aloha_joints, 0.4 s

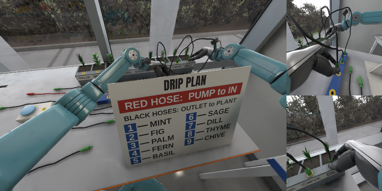R joints 93 42 -84 53 100 -28 45, 782 -297 105, 32 69 -65, 90 -44 -2, 4, tips 15 34 124, 16 61 126, 6 45 63. L joints 75 -1 -46 55 80 -62 8, 601 -124 83, -41 -55 -73, -77 63 -5, 2, tips 14 -34 124, 16 -58 125, 7 -45 65. Torso joints 194. Base. Head 0 50. Camera 195 0 442, 64 0 -77, 0 -100 0
[1.316, -0.018, -0.810, 0.961, 1.388, -1.077, 0.137, 0.03, 0.014, -0.034, 0.124, 0.016, -0.058, 0.125, 0.007, -0.045, 0.065, 1.627, 0.728, -1.460, 0.926, 1.739, -0.494, 0.789, 0.04, 0.015, 0.034, 0.124, 0.016, 0.061, 0.126, 0.006, 0.045, 0.063, 0.194, 0.000, 0.000, 0.000, 0.000, 0.871]

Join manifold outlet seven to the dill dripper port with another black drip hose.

[1.317, -0.018, -0.810, 0.960, 1.389, -1.077, 0.137, 0.00, 0.015, -0.041, 0.122, 0.017, -0.052, 0.123, 0.007, -0.045, 0.065, 1.627, 0.728, -1.460, 0.926, 1.739, -0.494, 0.789, 0.10, 0.015, 0.029, 0.124, 0.015, 0.064, 0.125, 0.006, 0.044, 0.069, 0.194, 0.000, 0.000, 0.000, 0.000, 0.871]
